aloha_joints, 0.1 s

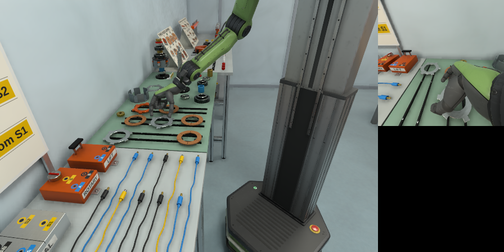R joints -16 26 77 -15 84, 417 -369 870, 47 35 -81, 59 -81 -1, 44, tips 15 7 124, 15 86 125, 6 44 74, -10 40 66. Torso joints 932. Base. Camera 826 374 1303, -52 -69 -51, -78 62 -4
[-0.272, 0.454, 1.342, -0.269, 1.471, 0.45, 0.015, 0.007, 0.124, 0.015, 0.086, 0.125, 0.006, 0.044, 0.074, -0.010, 0.040, 0.066, 0.932, 0.000, 0.000, 0.000]

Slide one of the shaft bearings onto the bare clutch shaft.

[-0.272, 0.454, 1.342, -0.269, 1.471, 0.45, 0.015, 0.007, 0.124, 0.015, 0.086, 0.125, 0.006, 0.044, 0.074, -0.010, 0.040, 0.067, 0.932, 0.000, 0.000, -0.121]
